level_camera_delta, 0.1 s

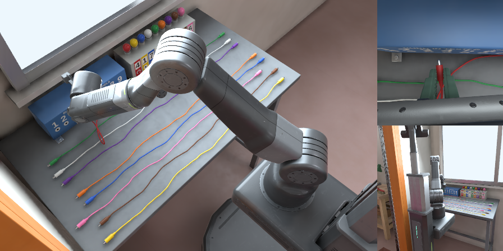R -338 978 667, -27 94 21, 62 0 78, 11. Base. Camera 1847, 0 84 54, 100 0 0

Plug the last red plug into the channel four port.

R507518507500510500489 B500500500
